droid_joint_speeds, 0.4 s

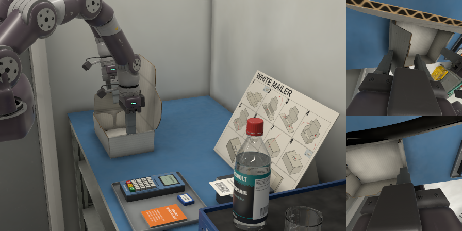R joints -33 54 17 76 -1 33 34, 447 65 867, 0 -1 -100, 0 -100 1, 0. L joints 21 40 26 87 31 37 -47, 446 266 903, 1 -33 -94, 1 -94 33, 60. Torso joints 764. Base. Camera 71 -1364 1494, 32 87 -37, 94 -35 -1

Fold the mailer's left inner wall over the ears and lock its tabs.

[0.00, 0.00, 0.00, 0.00, 0.00, 0.00, 0.00, 1.00, -0.51, 0.03, -0.02, 0.23, -0.85, -0.65, 1.20, 0.36, 0.000, 0.000, 0.000, 0.000]
